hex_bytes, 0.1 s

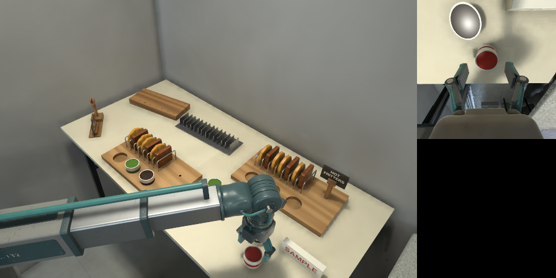R 126 783 456, 0 100 0, 72 0 -69, 72. Base. Camera 1636, 0 65 76, 100 0 0

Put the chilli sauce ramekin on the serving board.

7FF800876800800800404800800800
